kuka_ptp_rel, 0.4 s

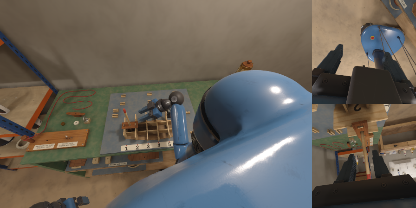R joints 30 -5 134 60 -109 -56, 419 -199 1105, 44 69 -57, -84 54 0, 39. L joints 19 -22 137 0 -115 -19, 271 281 954, 0 0 -100, 0 -100 0, 94. Torso joints 764. Base. Head -38 53. Camera 88 -46 1682, 47 -37 -80, -62 -79 0

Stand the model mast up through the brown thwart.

R: PTP_REL {A1 1.96, A2 1.26, A3 1.49, A4 1.92, A5 -2.61, A6 1.79}
R: GRIP(49.6)
L: PTP_REL {A1 0.04, A2 -0.07, A3 0.07, A4 0.01, A5 0.02, A6 -0.03}
